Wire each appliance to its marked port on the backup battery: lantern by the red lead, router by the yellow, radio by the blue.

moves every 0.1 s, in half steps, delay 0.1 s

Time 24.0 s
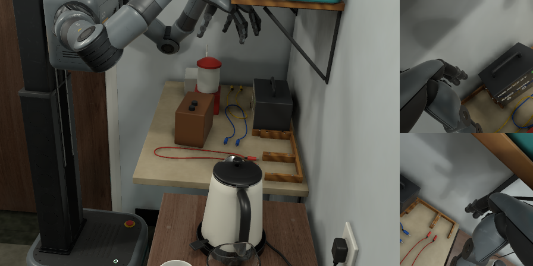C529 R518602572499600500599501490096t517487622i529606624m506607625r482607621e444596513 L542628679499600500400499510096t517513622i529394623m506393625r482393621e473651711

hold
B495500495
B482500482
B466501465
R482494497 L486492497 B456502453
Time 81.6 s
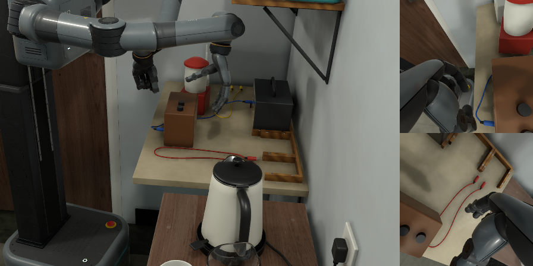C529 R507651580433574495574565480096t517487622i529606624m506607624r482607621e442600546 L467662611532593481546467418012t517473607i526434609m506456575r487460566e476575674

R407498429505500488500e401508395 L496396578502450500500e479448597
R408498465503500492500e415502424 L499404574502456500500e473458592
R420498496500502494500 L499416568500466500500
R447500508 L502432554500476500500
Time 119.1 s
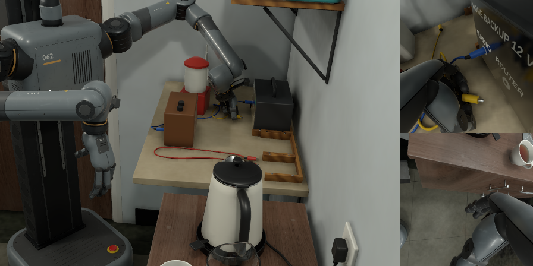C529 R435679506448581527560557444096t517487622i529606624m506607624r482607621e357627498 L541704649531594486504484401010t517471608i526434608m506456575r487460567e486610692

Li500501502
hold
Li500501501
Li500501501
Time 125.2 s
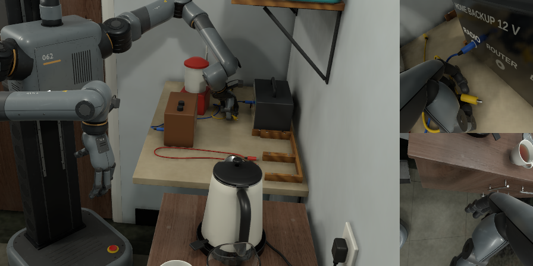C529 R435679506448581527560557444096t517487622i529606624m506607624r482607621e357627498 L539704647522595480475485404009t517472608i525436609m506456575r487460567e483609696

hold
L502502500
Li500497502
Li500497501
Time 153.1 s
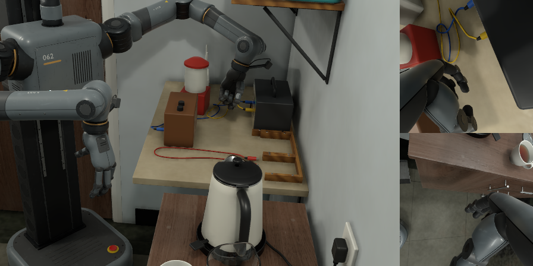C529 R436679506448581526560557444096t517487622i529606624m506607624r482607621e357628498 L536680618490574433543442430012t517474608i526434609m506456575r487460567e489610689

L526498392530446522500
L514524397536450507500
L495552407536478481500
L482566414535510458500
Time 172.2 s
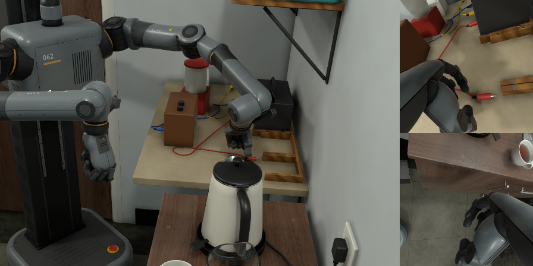C529 R436679506448581527560557444010t517526608i525562609m506544575r487540567e357627498 L544696570524597495533487406012t517473608i526434609m506456575r487460567e499621619

Rt500503500i499495500
Rt500503500i499495500
Rt500504500i499495500
Rt500504500i499495500
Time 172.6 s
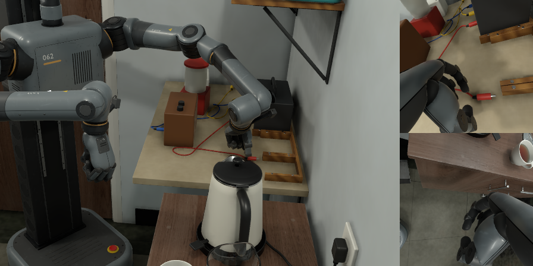C529 R436679506448581527560557444003t517530608i525556609m506544575r487540567e357627498 L544696570524597495533487406012t517473608i526434609m506456575r487460567e499621619

Rt500505500
Rt500505500
Rt500505499 L500500502
Rt500505499 L504504504
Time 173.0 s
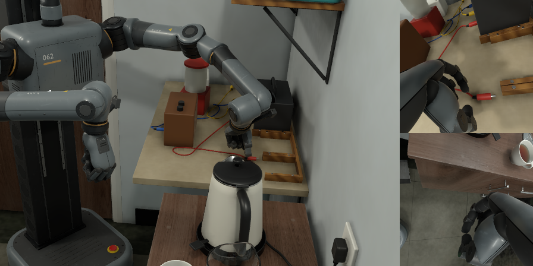C529 R436679506448581527560557444000t517535608i524551609m506544575r487540567e357627498 L544696570524597495533487407012t517473608i526434609m506456575r487460567e499621619

Rt500505500 L506506504500498500500
Rt500505500 L506508504
Rt501504498i500495497r500500499 L506508504
Rt501502498i500497498m500500497r500500497 L506508506
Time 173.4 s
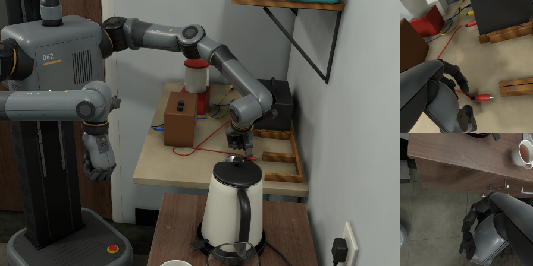C529 R436679506448581527560557444000t517540608i524551610m506544575r487540567e357627498 L545697571524597496534487407012t517473608i526434609m506456575r487460567e499622619

L506508506
Rm500500497r500500497 L508508507500498500500
Rm500500497r500500497 L506508504
Rm500500497 L504508504
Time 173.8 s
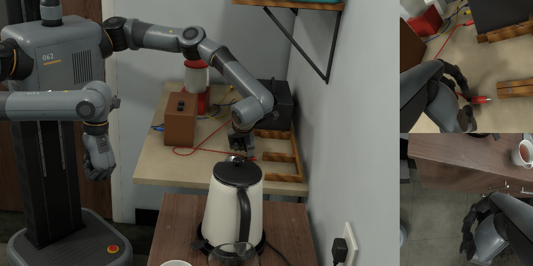C529 R436679506448581527560557444000t517540607i524550609m506544572r487540564e357627498 L546699573524597496534487407012t517473608i526434609m506456575r487460567e499623619

Rr500501498 L506506504
L506508504
Rt500501499 L504510502
L502510502500498500500
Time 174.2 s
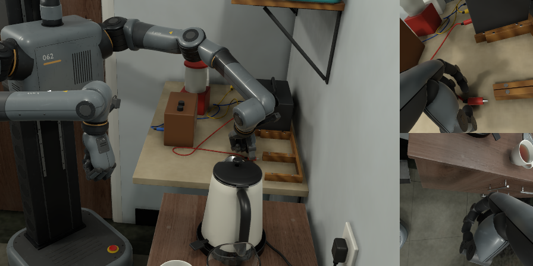C529 R436679506448581527560557444000t517540607i524550609m506544569r487541562e357627498 L547701573524597496535487407012t517473608i526434609m506456575r487460567e499625619

L502510502
L500510502
L500510502
L500510500
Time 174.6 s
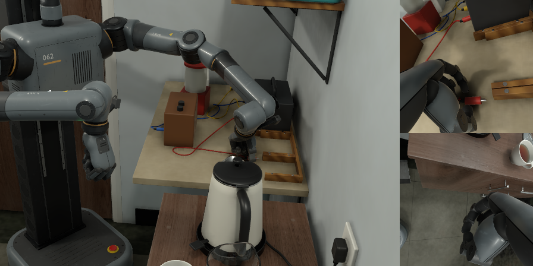C529 R436679506448581527560557444000t517539607i524550609m506544569r487541561e357627498 L548703574524597496536487407012t517473608i526434609m506456575r487460567e499626619

L500510500
L500512500
L500500500
hold
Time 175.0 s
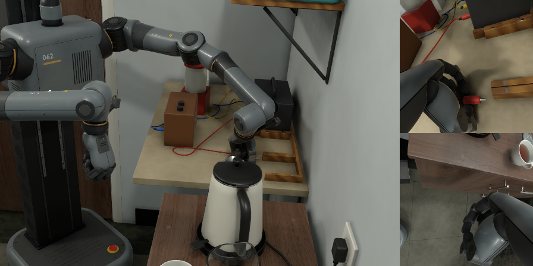C529 R435679506448581527560557444000t517539607i524550609m506544569r487541561e357627498 L548705574525597496536487407011t517473608i526435608m506456575r487460567e498627618

hold
hold
hold
L500500500
Lt500496500i500504500
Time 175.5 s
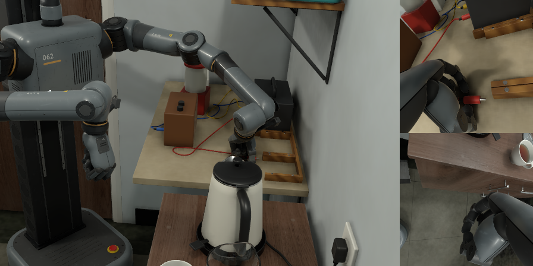C529 R436679506448581527560557444000t517539607i524550609m506544569r487541561e357627498 L548704574524597496536487407012t517473608i526434609m506456575r487460567e499627619

Lt500495500i500505500
hold
Li500505500
Li500505500
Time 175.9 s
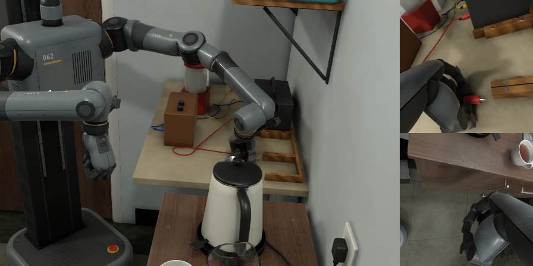C529 R436679506448581527560557444000t517539607i524550609m506544569r487541561e357627498 L548704574524597496536487407005t517469608i525439609m506456575r487460567e499627619

Lt500499500i500505500
Lt500498500i500505500
L500500500t500500499i500501499
Lt501492496i499507496m500500498r500500498
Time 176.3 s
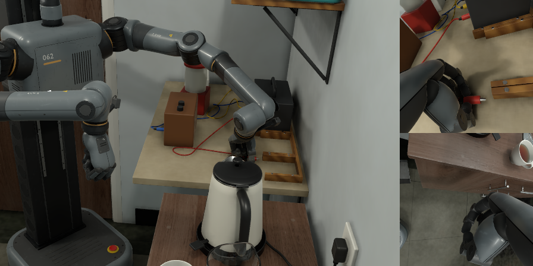C529 R436679506448581527560557444000t517539607i524550609m506544569r487541561e357627498 L548704574524597496536487407002t517468608i525444609m506456575r487460567e499627619

L500502500t502485492i499513491m500500497r500500497
L500504500t503482491i499515490
Lm500500497r500500497
Rt501502499 L500502500t504482492i499516490m500500497r500500497
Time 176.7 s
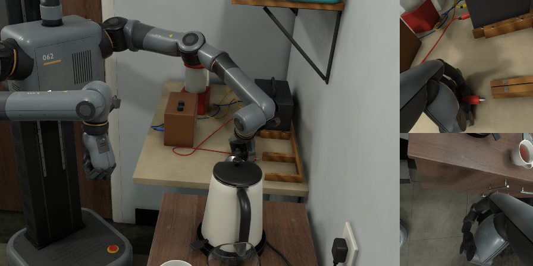C529 R436679506448581527560557444000t517539607i524550609m506544569r487541561e357627498 L548705574524597496536487407000t516466607i525445608m506456572r487460564e499627618

Lm500500497
Lm500500497r500500497
L500504500
Lt505483491i499517489m500500497r500500497
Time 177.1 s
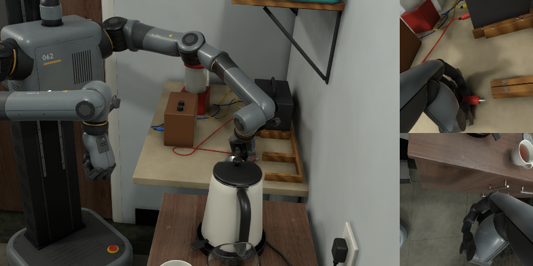C529 R435679506448581527560557444000t517539607i524550609m506544569r487541561e357627498 L548705574525597496536487407000t516465607i525445608m506456568r487459560e498627618

hold
Lm500500497r500499498
hold
hold
Lm500499498r500499499
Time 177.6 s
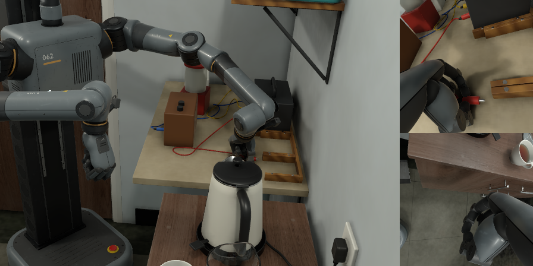C529 R435679506448581527560557444000t517539607i524550609m506544569r487541561e357627498 L548705574525597496536487407000t515466607i525445609m506456565r487459557e498627618

hold
R500500500 L500502500
R480488505 L498482506
R453474511 L495454514500502500500
R423456516i500499499 L487442539496506500500
R402444523 L475452570492510499500
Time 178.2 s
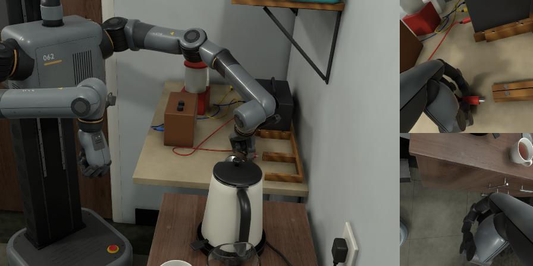C529 R431676507448581527560557444000t517539607i524550609m506544569r487541561e352626498 L548700575524597496535487407000t515466607i525445609m506455563r487458557e500624621

R394440526 L469464596490518501500
R392438526 L464474610488524503500
R396440522 L461480617486528505500
R400444523 L459482619483532507500
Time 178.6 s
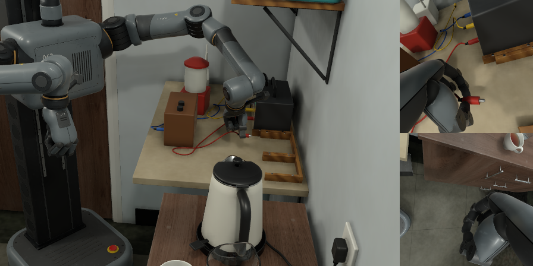C529 R408664512449582526561556444000t517539607i524550609m506544569r487541561e330617503 L541692594523596485523480405000t515466607i525445609m506455563r486458557e503611649

R414452520 L459480619483532509500
R431460515 L461480619483532509500
R453472509 L466482612487528509500
R476486504 L469484600491522507500
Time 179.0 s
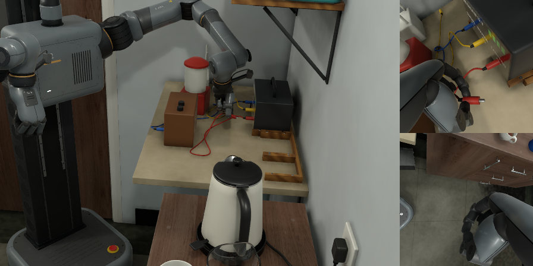C529 R390653516449582526561556444000t517539607i524550609m506544569r487541561e311606517 L532687619513594468500467405000t515466607i525445609m506455563r487458557e491607685

R492496499 L474488578494514506500
R498500498 L482490559496508504500
L489494535498506504500
L495498514500502502500
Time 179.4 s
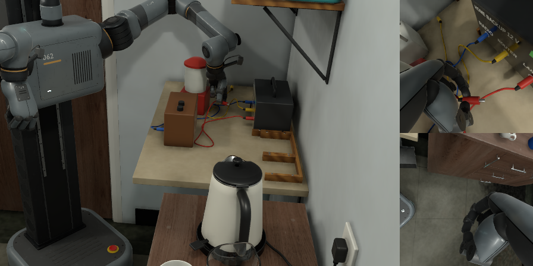C529 R386651517448581527561557444000t517539607i524550609m506544569r487541561e308603521 L526684637506592461490462408000t515466607i525445609m506455563r486458557e474608703

L500500502
hold
hold
Lt507483491i499517487r500499500
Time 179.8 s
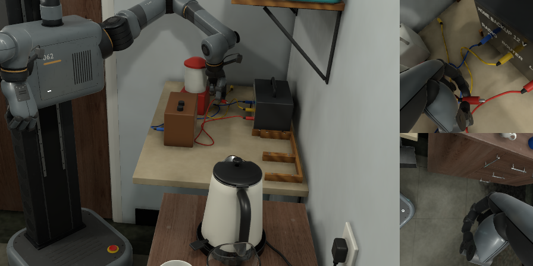C529 R386651517448581527560557444000t517539607i524550609m506544569r487541561e308604521 L525684639505592461489461408000t515466607i525445609m506455563r487458557e472608704

hold
hold
hold
hold
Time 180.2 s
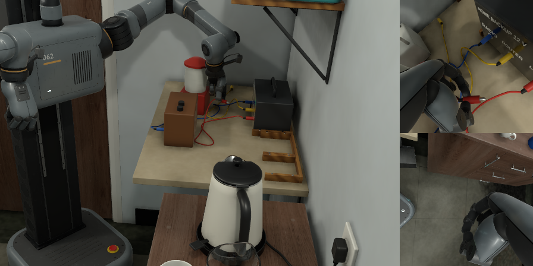C529 R386651517448581527560557444000t517539607i524550609m506544569r487541561e308604521 L525684639505592461489461408000t517466607i525445609m506455563r486457557e472608704

hold
hold
hold
hold
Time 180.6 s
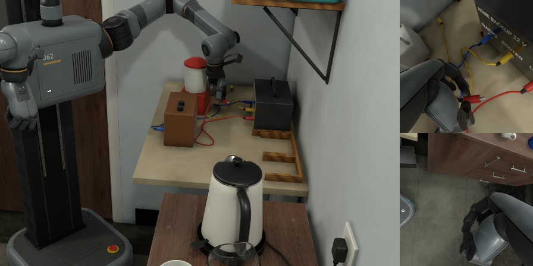C529 R386651517448581527560557444000t517539607i524550609m506544569r487541561e308604521 L525684639505592461489461408000t517466607i525445609m506455563r486457557e472608704

hold
hold
hold
L500500498
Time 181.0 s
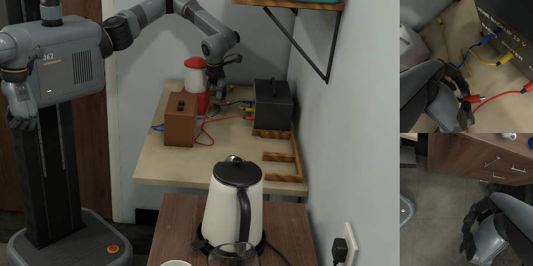C529 R386651517448581527560557444000t517539607i524550609m506544569r487541561e308604521 L525684639505592461489461408000t517466607i525445609m506455563r486457557e472608704

B500500501
L500500498 B500500502
R502500500 L500500498 B500500503
R504500500 L500500498500502500500 B500500504
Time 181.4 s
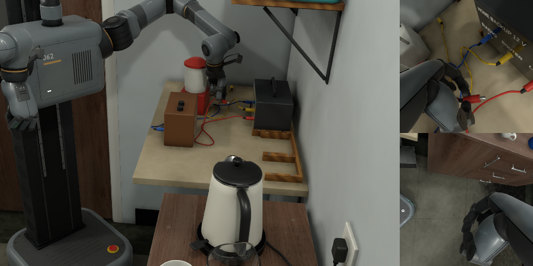C529 R387651517448581527561557444000t517539607i524550609m506544569r487541561e308604521 L525684639505592461489461408000t518466607i525445609m506455563r486457557e472608704

R504498500500498500500 L500500496 B500500505
R504498500 L500500494 B500500506
R504500500 L501498492500502500500 B500500507
L501498490 B500500508
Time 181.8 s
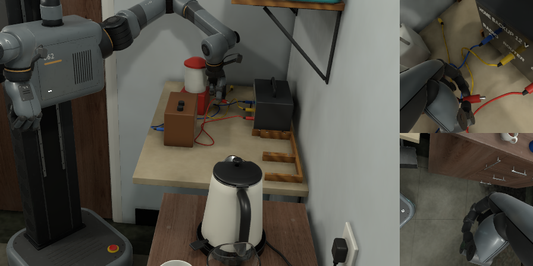C529 R389651517448581525562557446000t517539607i524550609m506544569r487541561e310604519 L525684640505592461490461408000t518466607i525445609m506455563r486457557e472608705

R502500502 L501500488500502500500 B500500508
R502500502i500498499 L501500484500502500500 B500500508
R502500500500498500500 L503500482500504500500 B500500509
R502500500 L503500482500504500500 B500500510
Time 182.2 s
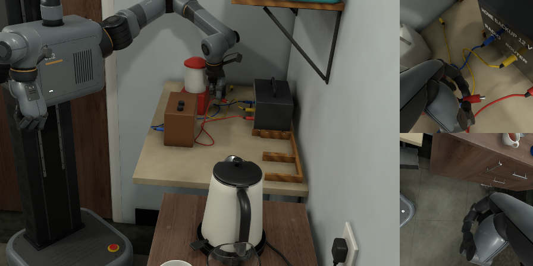C529 R392651518447581524563557447000t517539607i524550609m506544569r487541561e313605516 L525684641505592461490462408000t518466607i525445609m506455563r486457557e472608706

R502500500 L501500482500504500500 B500500511
R504500500 L501500482500504500500 B500500512
L501498480500504500500 B500500513
R502500502 L504498476500504500500 B500500514
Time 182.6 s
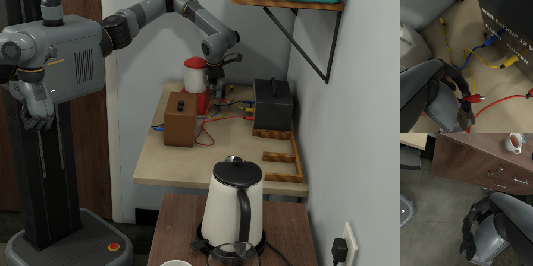C529 R396651518446581522565557450000t517539607i524550608m506544569r487541561e318605514 L525684642505592461491462408000t518466607i525445609m506455563r486457557e473607707

R502500502500498500500 L504500474500504500500 B500500514
R502500500 L502500472500506500500 B500500514
L502500472498506500500 B500500515
R502500500 L504500472498506500500 B500500516
